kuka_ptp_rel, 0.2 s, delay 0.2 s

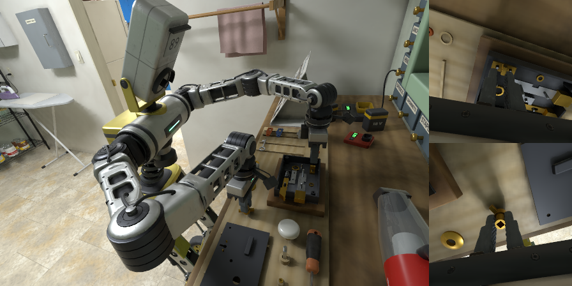R joints 99 43 -95 118 -84 88 -92, 373 -139 42, 0 0 -100, -22 -98 0, 15. L joints 101 10 -95 56 -80 93 -134, 557 60 86, 0 0 -100, 0 -100 0, 13. Torso joints 380. Base. Camera 491 -573 539, -33 79 -52, 94 31 -14

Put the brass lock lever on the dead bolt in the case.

R: PTP_REL {A1 2.67, A2 -5.87, A3 2.45, A4 -6.55, A5 3.77, A6 2.92, A7 2.74}
R: GRIP(0.0)
L: PTP_REL {A1 0.70, A2 3.83, A3 -1.35, A4 2.26, A5 -0.47, A6 -0.49, A7 19.68}
L: GRIP(43.7)
